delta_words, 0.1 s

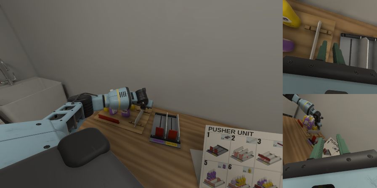R 345 255 34, -41 -1 91, 66 -70 29, 36. L 40 496 623, 19 81 56, 94 0 -33, 17. Base. Head 41 31. Camera 1432, 0 52 85, 100 0 0

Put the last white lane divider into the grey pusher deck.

R right 0 tipaway 0 L left 35 up 10 away 17 cw 1 B500500500
